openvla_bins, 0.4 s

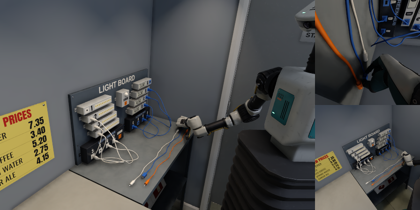R 186 159 1473, 29 34 90, -89 -25 38, 6, tips 14 32 124, 15 63 126, 7 43 74, -10 40 66, -21 39 60. Base. Camera 701, 6 -92 -38

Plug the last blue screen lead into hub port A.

128 128 128 128 128 128 0 129 138 124 130 117 124 128 128 126 128 128 125 128 128 126 128 128 128
